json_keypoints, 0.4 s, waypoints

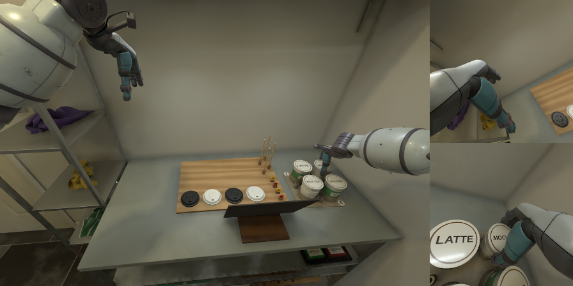R 736 -669 109, -1 -3 -100, 80 -60 1, 79, tips 21 8 153, 34 108 154, 9 107 155. L 743 196 562, 0 0 -100, -100 0 0, 119, tips 22 14 152, 30 -130 154, 6 -130 154. Base. Camera 141 -11 745, 81 -10 -58, -12 -99 0
{"right": {"points": [737.1, -665.2, 229.1, 696.6, -639.2, 108.5, 775.4, -698.8, 109.7], "thumb": [21.3, 8.5, 153.0], "index": [34.0, 108.0, 154.4], "middle": [8.8, 107.3, 154.6]}, "left": {"points": [743.3, 195.4, 681.8, 673.6, 195.9, 561.9, 812.6, 195.9, 561.8], "thumb": [21.5, 13.6, 151.9], "index": [29.9, -129.6, 153.6], "middle": [5.8, -130.1, 154.5]}, "base": [0.0, 0.0, 0.000]}

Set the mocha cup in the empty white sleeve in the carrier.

{"right": {"points": [737.4, -665.5, 229.9, 695.0, -638.0, 109.5, 777.1, -700.2, 110.5], "thumb": [21.3, 6.5, 152.9], "index": [34.1, 110.2, 154.3], "middle": [8.8, 109.4, 154.6]}, "left": {"points": [742.9, 195.8, 682.0, 673.2, 196.2, 562.1, 812.2, 196.2, 561.9]}}
